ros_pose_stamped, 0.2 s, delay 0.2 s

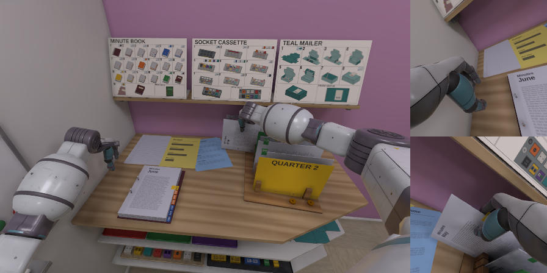R 848 -630 181, 21 -16 -96, 76 -59 26, 0, tips 22 48 153, 35 65 154, 9 65 154. L 896 64 158, 6 -2 -100, -98 20 -6, 52, tips 21 -22 153, 30 -94 154, 6 -94 154. Base. Head -26 34. Camera 125 -40 734, 75 -36 -56, -44 -90 0
right_pose: {position: {x: 0.8481, y: -0.6301, z: 0.1809}, orientation: {x: 0.890, y: 0.436, z: 0.061, w: 0.118}}
right_gripper: {position: 0.0000}
right_thumb: {thumb_x: 0.0217, thumb_y: 0.0477, thumb_z: 0.1525}
right_index: {index_x: 0.0348, index_y: 0.0649, index_z: 0.1544}
right_middle: {middle_x: 0.0089, middle_y: 0.0655, middle_z: 0.1544}
left_pose: {position: {x: 0.8958, y: 0.0638, z: 0.1576}, orientation: {x: -0.634, y: 0.773, z: -0.024, w: 0.017}}
left_gripper: {position: 0.0517}
left_thumb: {thumb_x: 0.0214, thumb_y: -0.0221, thumb_z: 0.1532}
left_index: {index_x: 0.0297, index_y: -0.0940, index_z: 0.1543}
left_middle: {middle_x: 0.0055, middle_y: -0.0945, middle_z: 0.1541}
base: {forward: 0.0000, left: 0.0000, turn_left: 0.000}
head: {pan: -0.452, tilt: 0.593}

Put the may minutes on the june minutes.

right_pose: {position: {x: 0.9136, y: -0.5390, z: 0.1822}, orientation: {x: 0.890, y: 0.436, z: 0.061, w: 0.121}}
right_thumb: {thumb_x: 0.0246, thumb_y: 0.0734, thumb_z: 0.1416}
right_index: {index_x: 0.0308, index_y: 0.0515, index_z: 0.1487}
right_middle: {middle_x: 0.0073, middle_y: 0.0530, middle_z: 0.1470}
left_pose: {position: {x: 0.8962, y: 0.0643, z: 0.1568}, orientation: {x: -0.633, y: 0.774, z: -0.024, w: 0.016}}
left_gripper: {position: 0.0520}
left_thumb: {thumb_x: 0.0212, thumb_y: -0.0221, thumb_z: 0.1531}
left_index: {index_x: 0.0296, index_y: -0.0940, index_z: 0.1543}
left_middle: {middle_x: 0.0058, middle_y: -0.0941, middle_z: 0.1545}
base: {forward: -0.0001, left: 0.0000, turn_left: 0.000}
